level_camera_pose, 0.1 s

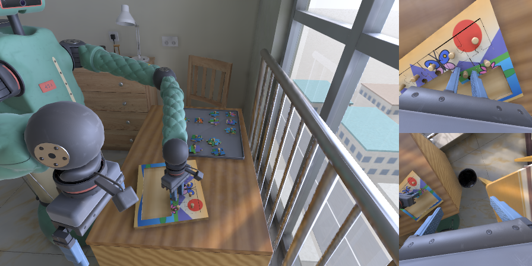R -168 377 237, 0 100 0, -26 0 -96, 110. L -70 668 562, 0 100 0, -58 -1 -82, 25. Base. Camera 702, 1 56 83, 100 -2 0
R458594309500600500474500404110 L483667390500600500442499418025 B500500500

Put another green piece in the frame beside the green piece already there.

L483663391500600499442499418025
